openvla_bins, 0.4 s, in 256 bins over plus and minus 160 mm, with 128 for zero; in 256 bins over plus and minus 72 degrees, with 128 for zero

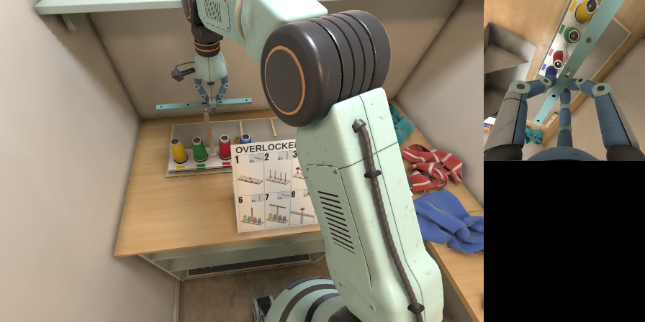R -85 -179 646, -2 59 81, -10 -81 58, 13, tips 0 -22 147, 10 6 144, -8 7 144. Base. Camera 707, 0 -58 -81

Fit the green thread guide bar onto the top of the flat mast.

129 131 131 127 128 128 0 128 128 128 128 128 128 128 128 128 128 128 128
